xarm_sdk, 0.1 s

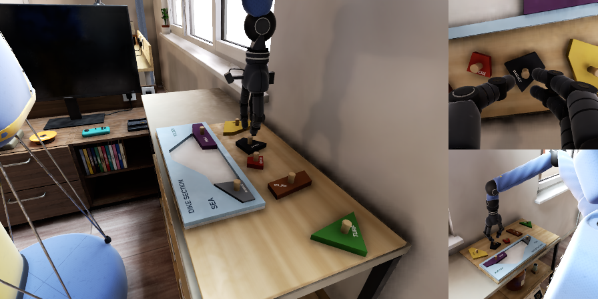R 739 -241 87, 0 0 -100, 29 96 0, 24, tips 0 -24 177, 15 23 178, -15 22 178. Camera 379 -801 388, 38 78 -50, 90 -43 1
arm.set_servo_cartesian([739.0, -240.8, 87.5, -179.9, -0.1, 162.9])
arm.set_gripper_position(132)
arm.move_thumb(0.0, -23.8, 176.8)
arm.move_index(15.2, 22.7, 178.1)
arm.move_middle(-15.2, 22.1, 178.0)

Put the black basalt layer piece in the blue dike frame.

arm.set_servo_cartesian([739.3, -240.8, 84.0, -179.9, -0.1, 162.9])
arm.set_gripper_position(134)
arm.move_thumb(0.0, -23.3, 176.8)
arm.move_index(15.2, 22.9, 178.2)
arm.move_middle(-15.2, 22.0, 177.9)
